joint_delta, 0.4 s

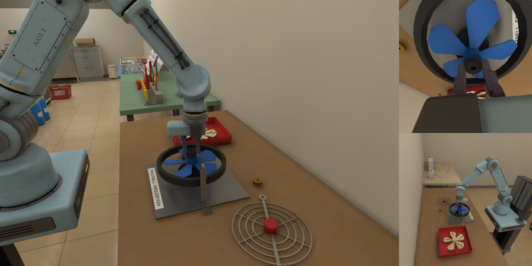R joints 2 32 -8 112 -5 43 81, 523 -60 110, 0 0 -100, -97 26 0, 27. Torso joints 522. Base. Camera 356 -621 429, 28 87 -41, 95 -31 -2

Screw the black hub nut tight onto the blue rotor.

R395515341513646513892492 B500500500
